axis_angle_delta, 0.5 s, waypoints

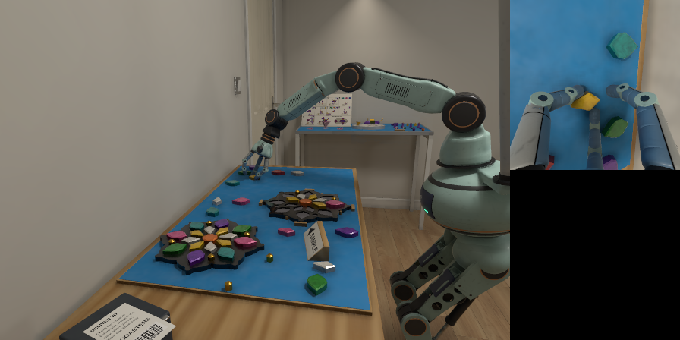R 710 -113 34, 39 24 -89, 83 -51 23, 39, tips 0 -28 147, 24 14 146, -24 13 147. Base. Camera 359 1228 433, 24 -94 -26, -97 -24 -3

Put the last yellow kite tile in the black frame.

position: 0.0 0.0 -0.2; rotation: 0.11 -0.82 -0.56 0.2; gripper: 3.1; thumb: 0.0 0.5 0.0; index: -0.4 -0.2 0.0; middle: 0.5 -0.2 0.0
base: -0.1 0.0 0.0
